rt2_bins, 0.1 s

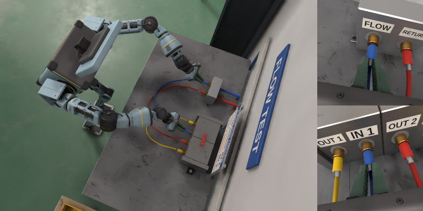R 796 -100 67, 79 1 -61, 1 -100 0, 10. L 794 273 66, 79 -2 -62, -3 -100 -1, 10. Base. Camera 774 -671 1737, -10 37 -93, 93 37 5

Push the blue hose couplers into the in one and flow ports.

0 128 128 128 128 128 128 254 128 128 128 128 128 128 254 128 128 128
